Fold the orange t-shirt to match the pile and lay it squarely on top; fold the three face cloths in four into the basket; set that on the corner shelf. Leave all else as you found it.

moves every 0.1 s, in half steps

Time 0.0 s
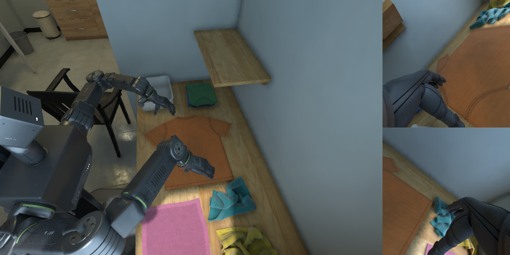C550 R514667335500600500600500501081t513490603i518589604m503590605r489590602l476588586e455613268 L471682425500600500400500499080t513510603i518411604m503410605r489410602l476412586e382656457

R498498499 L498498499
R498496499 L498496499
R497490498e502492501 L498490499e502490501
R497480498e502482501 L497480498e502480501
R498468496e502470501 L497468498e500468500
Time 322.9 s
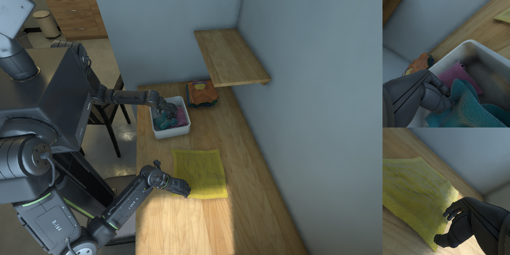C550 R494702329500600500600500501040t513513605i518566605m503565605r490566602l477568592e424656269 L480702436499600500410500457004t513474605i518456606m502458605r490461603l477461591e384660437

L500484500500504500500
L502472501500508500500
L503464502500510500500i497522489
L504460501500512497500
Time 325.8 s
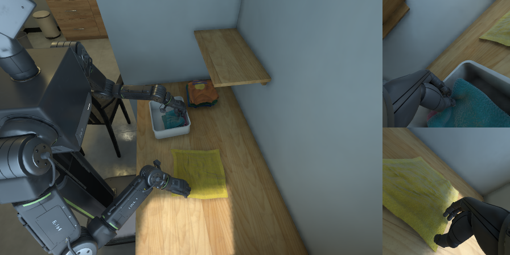C550 R494702329500600500600500501040t513513605i518566605m503565605r490566602l477568592e424656269 L493696434506600501402507483003t515472605i519455606m504457606r490462603l477461591e393657444

hold
L496504499
hold
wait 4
L496500499t503463481i497522489m500511494r500499500l500499501
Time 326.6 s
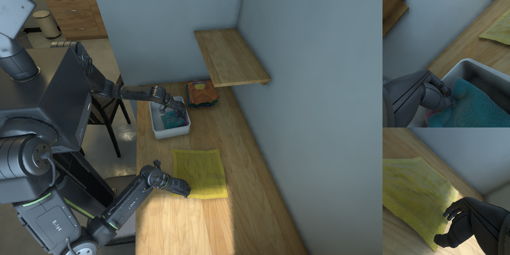C550 R494702329500600500600500501040t513513605i518566605m503565605r490566602l477568592e424656269 L492697434506600501402507483003t515472605i519455606m504457606r490462603l477460591e393657444

L494500498t500477490i498509496m499500497r499491501l498492502
L491500499t498501499i499489501m499487500r498478501l498480502
L490500497t498515499i500481499m499478500r499476500l500475500
L490500497t498519499i500482498m500482499r501484499
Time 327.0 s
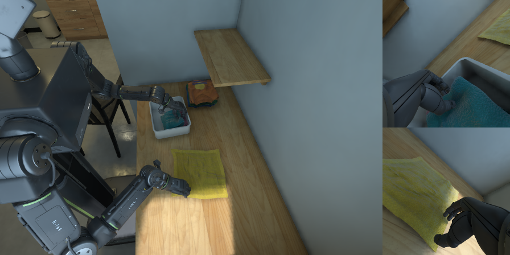C550 R494702329500600500600500501040t513513605i518566605m503565605r489566602l477568592e424656269 L491697433506600501402507483024t513479605i518442606m504442606r488439603l475439593e391657444

L492500497t499517499i500486497m500486498r502492499
L494500498t500506500i500494499m500489498r501495499l502495499
L491500499i500499500m500492499
L491500499i500501501
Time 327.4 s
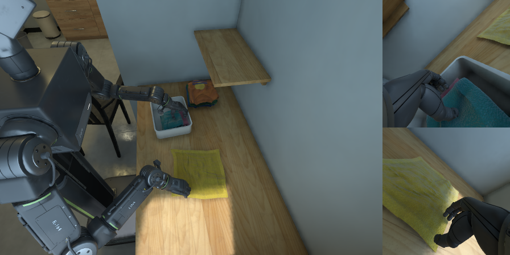C550 R494703329500600500600500501040t513513605i518566605m503565605r490566602l477568592e424656269 L490698433507600501402507483045t513489604i518432605m503430604r490433602l477432592e390657444

L491500499t500499500m500499500
L491500499m500504501
L491498499m500505501
L491498499m500504501
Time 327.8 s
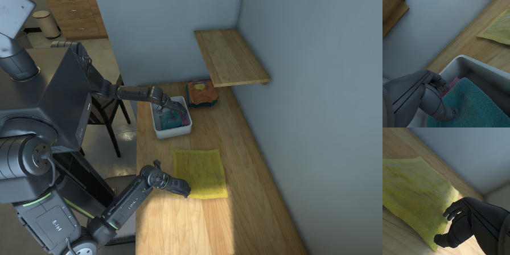C550 R494702329500600500600500501040t513513605i518566605m503565605r490566602l477568592e424656269 L489698433506600501402507483043t513488604i518433605m503431605r490433602l477431592e389657444

L491498499
L492490497
L494480498
L496468499500500503500
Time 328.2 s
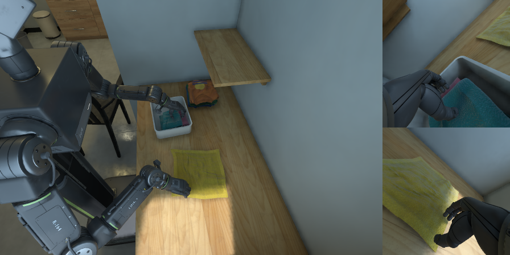C550 R494702329500600500600500501040t513513605i518566605m503565605r489566602l477568592e424656269 L488696433506600501402507483042t513488604i518433605m504433605r490433602l477431592e388657444

L494460501499500504500
L493460500498500506500
L488464499498500506500
L483472500498500506500
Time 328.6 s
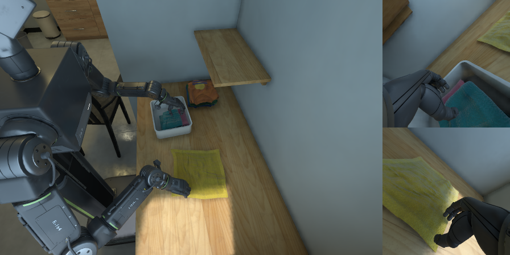C550 R494703329500600500600500501040t513513605i518566605m503565605r490566602l477568592e424656269 L487690433503600501402504483042t513488604i518433605m504433605r490433602l477431592e389656446

L480478500500500507500e500488517
hold
L491494499499500504500
hold
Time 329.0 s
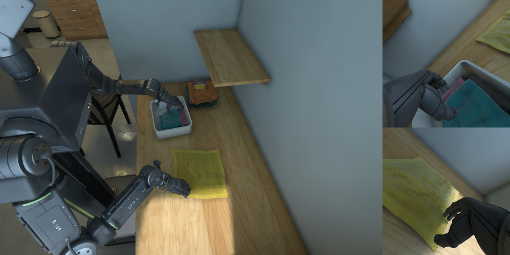C550 R494702329500600500600500501040t513513605i518566605m503565605r490566602l477568592e424656269 L484687433500600500401500483042t513488604i518433605m504433605r490433602l477431592e389654448

hold
hold
L500498493t500497500i500502500r500501500l500501500
L503496482500502500500t500493500i500504500m500502500
L507492470t500498500i500501500m500501500
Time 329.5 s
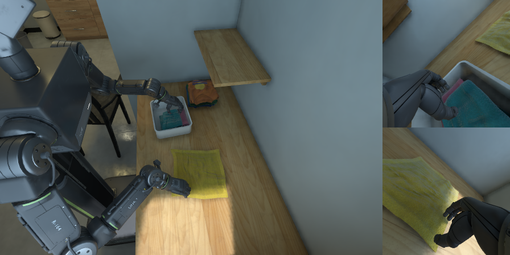C550 R494702329500600500600500501040t513513605i518566605m503565605r489566602l477568592e424656269 L484687432500600500401500483038t513485604i518435605m504433605r490433602l477432592e390655448

L509490460500504500500t500502500i500499500
L511490447
L513492438501506498500
L511494429498506499500
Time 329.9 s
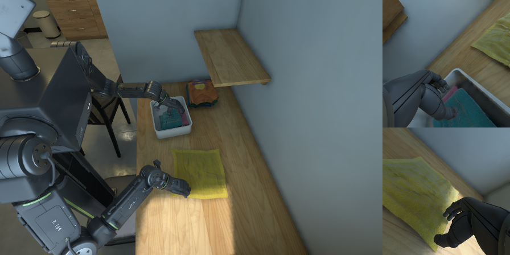C550 R494702329500600500600500501040t513513605i518566605m503565605r490566602l477568592e424656269 L486686423500600500401500485039t513487604i518435605m504434605r490433602l477432592e393657444

L512496425498506499500
L511498422500508500500
L511502422500508500500
L510506421500508500500
